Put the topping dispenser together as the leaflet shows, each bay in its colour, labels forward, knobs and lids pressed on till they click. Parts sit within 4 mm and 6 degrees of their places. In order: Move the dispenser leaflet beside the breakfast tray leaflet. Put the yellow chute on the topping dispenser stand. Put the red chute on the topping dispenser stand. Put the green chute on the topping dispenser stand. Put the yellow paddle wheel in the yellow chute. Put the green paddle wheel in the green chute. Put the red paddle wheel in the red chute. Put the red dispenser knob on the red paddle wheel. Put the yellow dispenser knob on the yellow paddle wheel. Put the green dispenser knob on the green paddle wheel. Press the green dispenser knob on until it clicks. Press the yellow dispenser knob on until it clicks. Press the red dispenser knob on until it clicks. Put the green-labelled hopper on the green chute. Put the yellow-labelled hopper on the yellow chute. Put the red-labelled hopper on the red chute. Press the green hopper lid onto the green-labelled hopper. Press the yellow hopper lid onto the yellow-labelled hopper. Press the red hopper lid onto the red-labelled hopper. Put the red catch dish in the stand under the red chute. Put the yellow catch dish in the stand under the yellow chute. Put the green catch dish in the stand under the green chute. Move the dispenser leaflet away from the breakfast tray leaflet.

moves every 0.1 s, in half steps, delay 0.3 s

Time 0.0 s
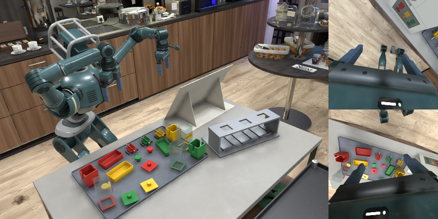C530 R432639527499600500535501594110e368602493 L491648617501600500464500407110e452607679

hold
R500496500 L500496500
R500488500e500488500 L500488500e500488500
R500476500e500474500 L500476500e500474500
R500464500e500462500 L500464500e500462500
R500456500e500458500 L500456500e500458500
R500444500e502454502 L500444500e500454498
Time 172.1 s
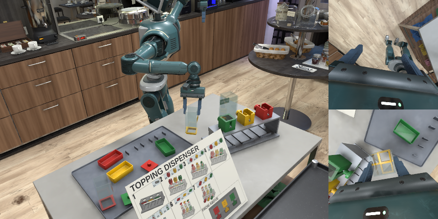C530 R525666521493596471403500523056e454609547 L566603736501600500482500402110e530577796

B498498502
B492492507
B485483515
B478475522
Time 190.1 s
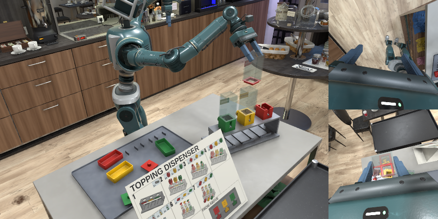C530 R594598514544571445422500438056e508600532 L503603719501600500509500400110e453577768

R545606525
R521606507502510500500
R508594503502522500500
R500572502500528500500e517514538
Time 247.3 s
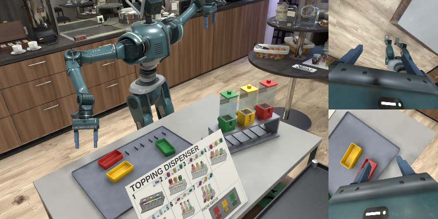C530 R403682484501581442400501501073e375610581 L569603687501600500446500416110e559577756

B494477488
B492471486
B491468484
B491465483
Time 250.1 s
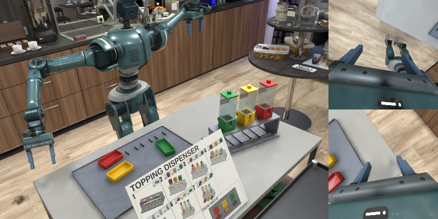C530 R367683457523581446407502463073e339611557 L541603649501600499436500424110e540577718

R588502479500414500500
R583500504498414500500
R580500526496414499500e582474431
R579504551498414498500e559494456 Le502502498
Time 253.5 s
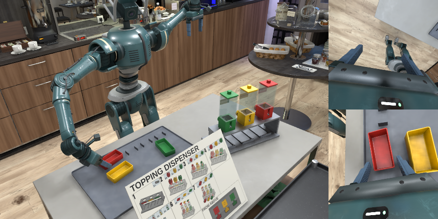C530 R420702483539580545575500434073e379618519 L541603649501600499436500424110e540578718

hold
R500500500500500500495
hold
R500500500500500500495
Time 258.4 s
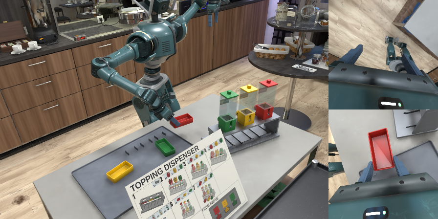C530 R507681531552581528547500412055e416613553 L578603703501600500452500412110e562578769

B506518510
B503510507
hold
hold
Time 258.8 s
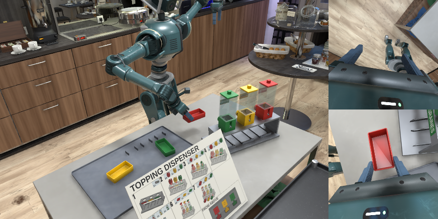C530 R523681541551581530551500414055e432613559 L586603716501600500457500410110e567578782

hold
hold
hold
R518502512500512500500
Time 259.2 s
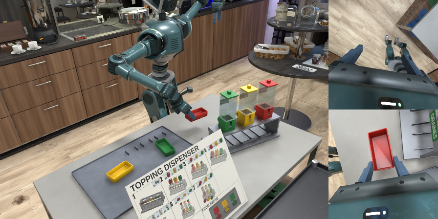C530 R525681542550581531552500415055e435613560 L586603718501600500457500410110e568578785

R537508524500526500500
R555510537500540500500
R566512546500548500500
R567510548500548498500
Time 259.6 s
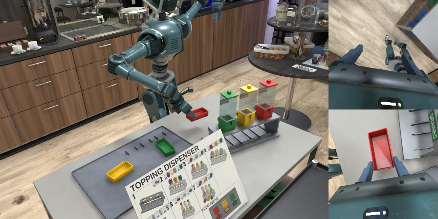C530 R528681543552581528547500412055e435613560 L586603718501600500457500410110e568578785

R562510543500544498500
R557508537500542498500
R557510537502540500500
R558510531502542500500
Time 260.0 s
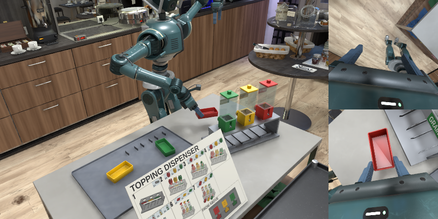C530 R540684553558581510517500401055e438612558 L586603718501600500457500410110e568578785

R562510526500544500500
R564510524500546498500
R579512522500554498500
R599514516500566498500
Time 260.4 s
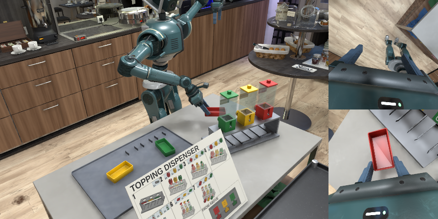C530 R552686560558581493488500401055e449613554 L586603718501600500457500410110e568578785

R614516508500572498500e678530504
R617518497500572498500
R612516490500570498500
R605516489500566500500
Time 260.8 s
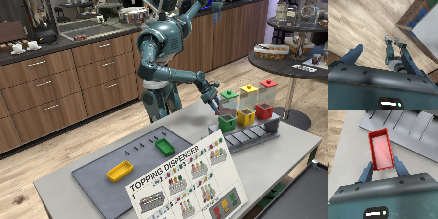C530 R570689564551581470450500414055e473618550 L586603718501600500457500410110e568578785

R590516477500554500500
R572516465500538500500
R549514456500522500500
R531510456500510498500
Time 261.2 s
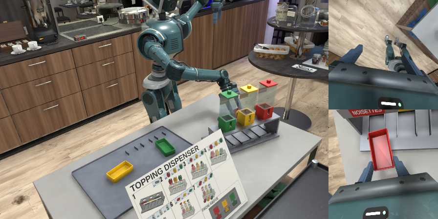C530 R593692563531581450415500447055e507625558 L586603718501600500457500410110e568578785

R516508464
R509504475
R506502487500500500500
R503502492
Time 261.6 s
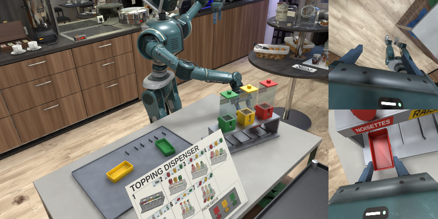C530 R602695554524581446408500460055e520628566 L586603718501600500457500410110e568578785

R501500496
R501500496
hold
hold
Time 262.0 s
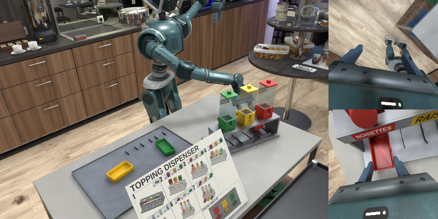C530 R603696552524581446408500460055e520629567 L586603718501600500457500410110e568578785

hold
R506502487
R513504472498498500500
R518506464
R518508466
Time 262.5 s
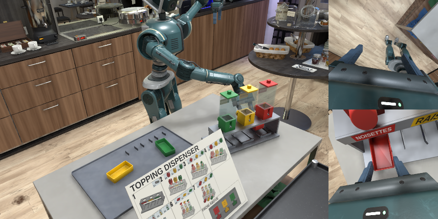C530 R604696551524581446408500460055e520629567 L586603718501600500457500410110e568578785

R513512474
R508516483
R505514489
R503508496
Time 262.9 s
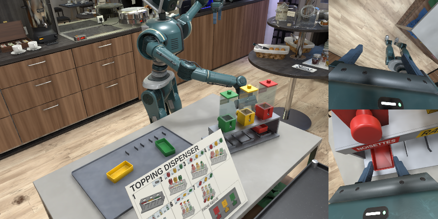C530 R607697545524580445409499459055e523630569 L586603718501600500457500410110e568578785

hold
hold
hold
R500502496498500498513
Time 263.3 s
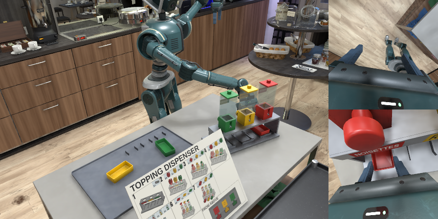C530 R608700543524580445409500459055e524631571 L586603718501600500457500410110e568578785

hold
R500502498500500500500
hold
R499488506
R494468513e492476485
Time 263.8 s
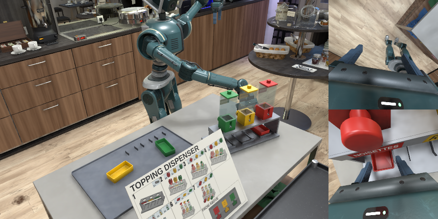C530 R608700542525580445409500459068e524631570 L586603718501600500457500410110e568578785

R482450516500502500500
R468442516500504500500
R444448505500510500500
R416464492500516500500
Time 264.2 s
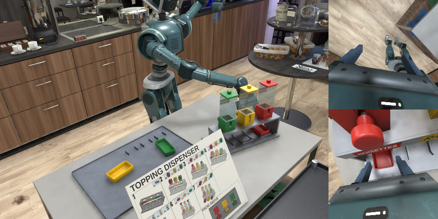C530 R607696544525580445409500459068e523629569 L586603718501600500457500410110e568578785

R390480478500520500500
R377494469502524500500
R370500464502526502500
R371504466500526502500
